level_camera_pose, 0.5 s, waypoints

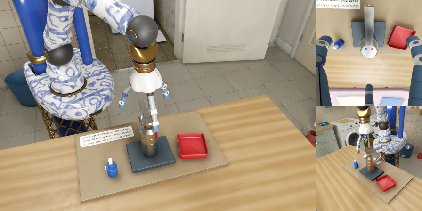R -37 549 599, 1 100 1, 97 -1 -23, 142, tips 0 -82 147, 71 41 147, -71 41 147. Camera 781, -1 67 75, 100 1 0
R491637400501600501597499477142t500500500i500500500m500500500

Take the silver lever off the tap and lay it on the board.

R491640400501600501597499477128t500511500i491494500m509494500
